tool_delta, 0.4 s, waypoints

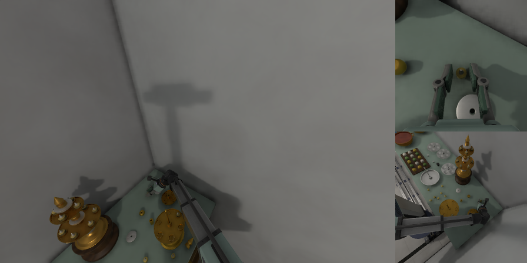R -348 880 540, -76 64 -11, -14 0 99, 30. Base. Camera 909, 0 56 83, 100 0 0

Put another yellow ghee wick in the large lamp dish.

R500500500500500500487 B500500500
